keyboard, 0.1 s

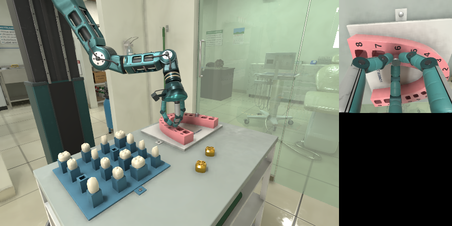R 14 259 649, 0 100 1, -23 -1 97, 12, tips 0 -14 152, 13 8 153, -12 7 152. Base. Camera 321, -1 32 95, 100 2 0

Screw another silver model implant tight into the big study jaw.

> e12 x12
